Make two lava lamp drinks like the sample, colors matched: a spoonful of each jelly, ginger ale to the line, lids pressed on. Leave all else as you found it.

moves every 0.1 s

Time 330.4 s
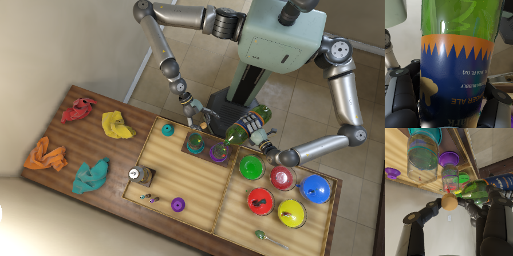C575 R512742319548568444576500565023t500480644i523578645m500521646r477578645e449683429 L567759327458537583514593465079t500556643i523458647m500459647r477461647e666714301

hold
L501495501
hold
hold
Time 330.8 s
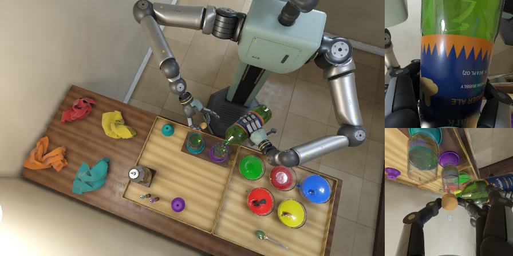C575 R512742319548568444576500565023t500480644i523578645m500521646r477578645e449683429 L567758327458537583515593466079t500556643i523458647m500459647r477461647e666714300

hold
L502495501
hold
L502495500500500499500
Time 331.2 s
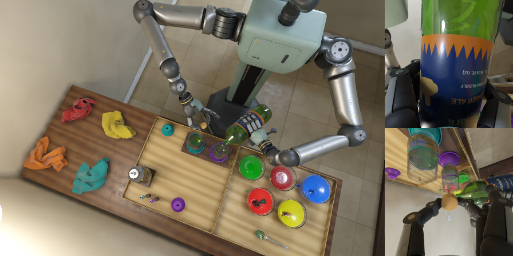C575 R512742319548568444576500565023t500480644i523578645m500521646r477578645e449683429 L567758327458537583515593466079t500556643i523458647m500459647r477461647e666714300

hold
hold
hold
L501495501499500498500
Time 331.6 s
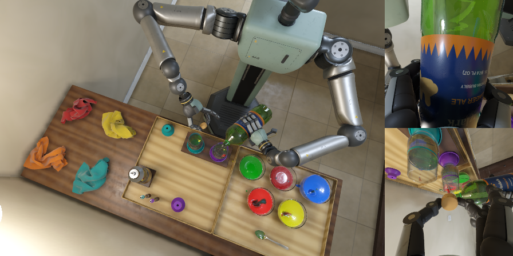C575 R512742319548568444576500565023t500480644i523578645m500521646r477578645e449683429 L567758327459536583515593467079t500556643i523458647m500459647r477461647e666714300

hold
hold
L502496501500500499500
hold
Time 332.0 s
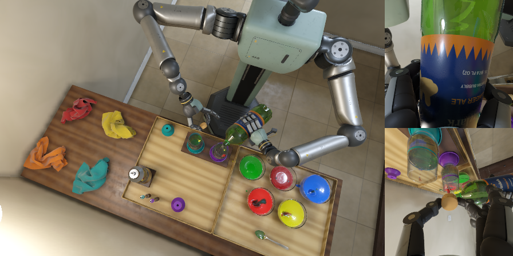C575 R512742319548568444576500565023t500480644i523578645m500521646r477578645e449683429 L567758327459536584516593467079t500556643i523458647m500459647r477461647e666714300

hold
hold
hold
hold
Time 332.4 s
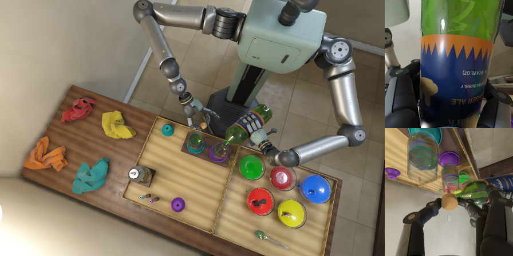C575 R512742319548568444576500565023t500480644i523578645m500521646r477578645e449683429 L567758327459536584516593467079t500556643i523458647m500459647r477461647e665714300

hold
hold
hold
hold
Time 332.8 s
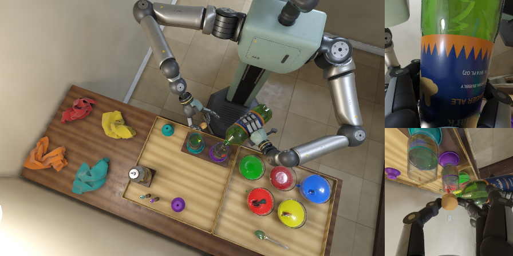C575 R512742319548568444576500565023t500480644i523578645m500521646r477578645e449683429 L567758327459536584516593467079t500556643i523458647m500459647r477461647e665714300

L501498500497500501500
L501501500494501504500
L500504499492501507500
L499506498490500510500
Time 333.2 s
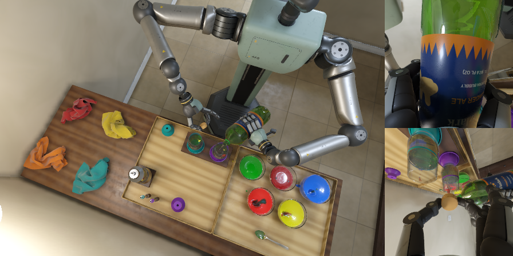C575 R512742319548568444576500565023t500480644i523578645m500521646r477578645e449683429 L566760327456539581507591460079t500556643i523458647m500459647r477461647e667714301

L499505498491500509500e507501503
L500501499493500505500e504498501
L501498499
L501497500499500500500
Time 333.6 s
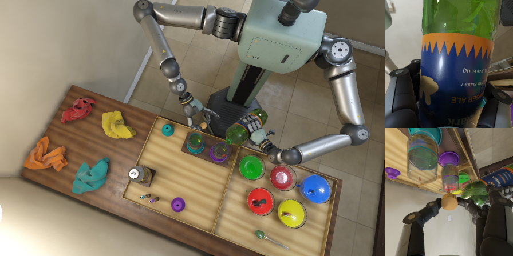C575 R512742319548568444576500565023t500480644i523578645m500521646r477578645e449683429 L566762326452541578499588453079t500556643i523458647m500459647r477461647e670715302

hold
hold
hold
hold
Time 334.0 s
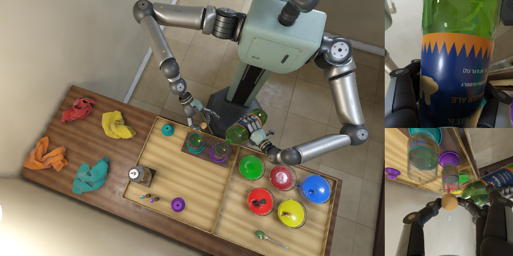C575 R512742319548568444576500565023t500480644i523578645m500521646r477578645e449683429 L566762326452541578499588453079t500556643i523458647m500459647r477461647e670715302

hold
hold
hold
hold
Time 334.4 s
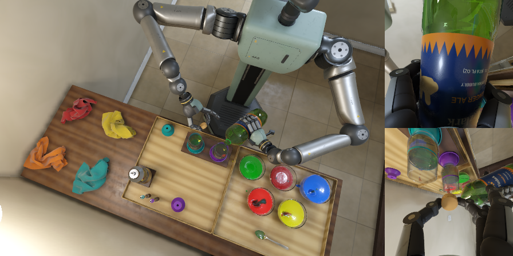C575 R512742319548568444576500565023t500480644i523578645m500521646r477578645e449683429 L566762326452541578499588453079t500556643i523458647m500459647r477461647e670715302

hold
hold
hold
hold
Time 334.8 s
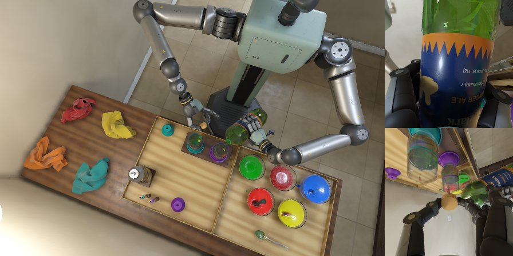C575 R512742319548568444576500565023t500480644i523578645m500521646r477578645e449683429 L566762326452541578499588453079t500556643i523458647m500459647r477461647e670715302

hold
hold
hold
hold
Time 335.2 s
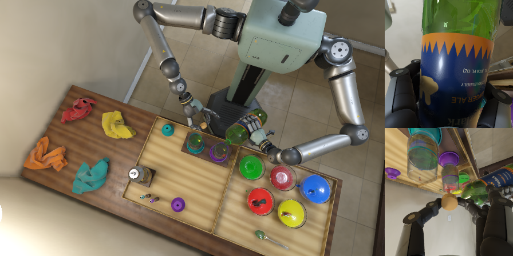C575 R512742319548568444576500565023t500480644i523578645m500521646r477578645e449683429 L566762326452541578499588453079t500556643i523458647m500459647r477461647e670715302

hold
hold
hold
hold
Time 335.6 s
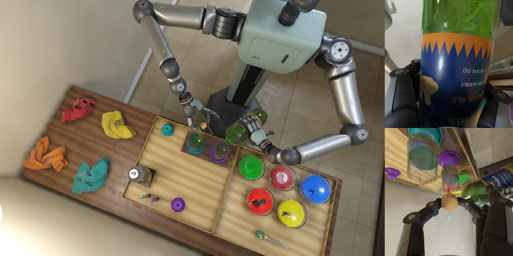C575 R512742319548568444576500565023t500480644i523578645m500521646r477578645e449683429 L566762326452541578499588453079t500556643i523458647m500459647r477461647e670715302

hold
hold
hold
hold
